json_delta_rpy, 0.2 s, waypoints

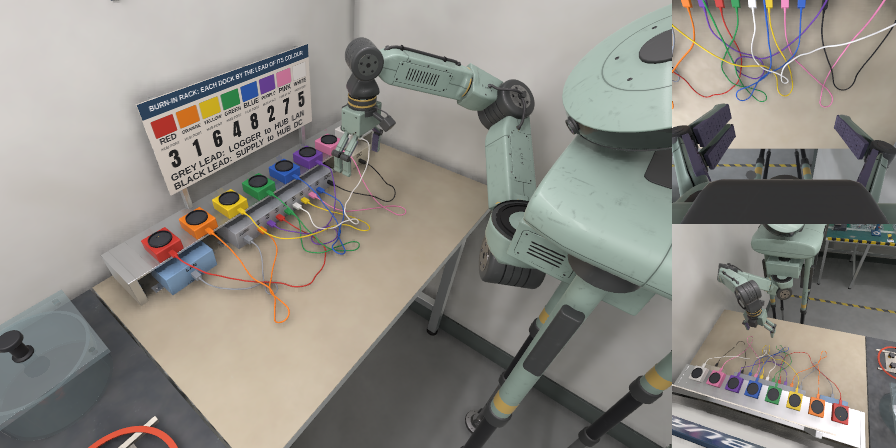R 630 0 1069, 0 0 -100, 1 -100 0, 120. Base. Camera 150 638 1582, 49 -56 -67, -76 -66 -1

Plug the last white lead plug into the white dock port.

{"done": true}
